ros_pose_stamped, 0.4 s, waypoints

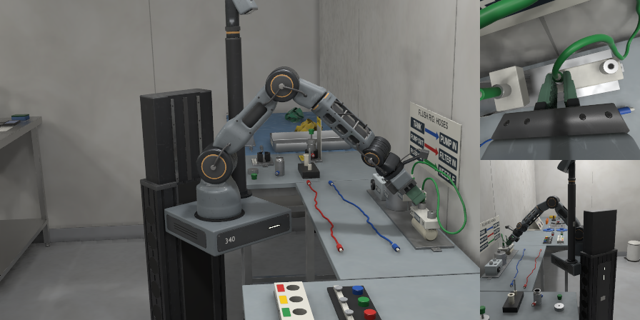R 476 433 112, 42 51 -75, 77 -63 0, 14. Base. Camera 1572 -1023 665, -78 57 -23, 60 80 -4
pose: {position: {x: 0.4760, y: 0.4329, z: 0.1121}, orientation: {x: -0.845, y: -0.400, z: -0.322, w: 0.151}}
gripper: {position: 0.0143}
base: {forward: 0.0000, left: 0.0000, turn_left: 0.000}

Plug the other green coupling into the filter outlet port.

pose: {position: {x: 0.4749, y: 0.4319, z: 0.0842}, orientation: {x: -0.853, y: -0.404, z: -0.298, w: 0.142}}
gripper: {position: 0.0000}
base: {forward: 0.0003, left: 0.0000, turn_left: 0.000}
